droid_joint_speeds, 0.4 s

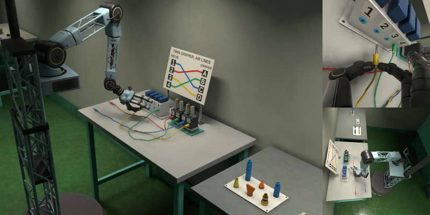R joints -20 67 3 121 44 -53 39, 653 84 67, 63 -32 -70, 28 -75 60, 8, tips 0 -18 159, 30 95 176, 0 13 161, -30 95 176. Torso joints 749. Base. Camera -448 -1943 1116, 48 77 -41, 85 -53 0

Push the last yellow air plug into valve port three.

[-0.06, 0.05, -0.05, -0.30, 0.68, 0.11, -0.31, 1.00, 0.000, 0.000, 0.000, 0.000, 0.000, 0.000, 0.000, 0.000, 0.000, 0.000, 0.000, 0.000, 0.000, 0.000, 0.000, 0.000]
